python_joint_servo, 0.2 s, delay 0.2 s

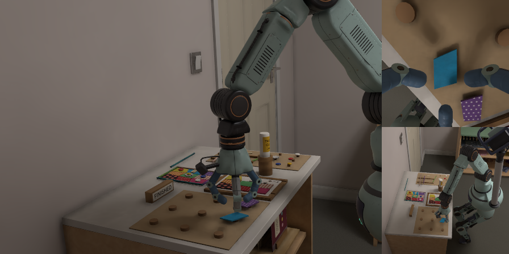R joints -41 23 110 -11 39 119, 322 304 841, 0 0 -100, 35 -94 0, 48, tips 0 -32 132, 28 16 133, -28 16 132. Torso joints 194. Base. Camera 50 1199 1253, 38 -90 -22, -93 -37 -7
arm.servo_j([-0.723, 0.406, 1.923, -0.189, 0.685, 2.074])
arm.gripper.move(0.048)
arm.move_thumb(0.000, -0.032, 0.132)
arm.move_index(0.028, 0.016, 0.133)
arm.move_middle(-0.028, 0.016, 0.132)
torso.move(0.194)
base.move(0.000, 0.000, 0.000)

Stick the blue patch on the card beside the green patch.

arm.servo_j([-0.718, 0.431, 1.930, -0.192, 0.652, 2.074])
arm.gripper.move(0.047)
arm.move_thumb(0.000, -0.031, 0.133)
arm.move_index(0.026, 0.015, 0.133)
arm.move_middle(-0.026, 0.015, 0.132)
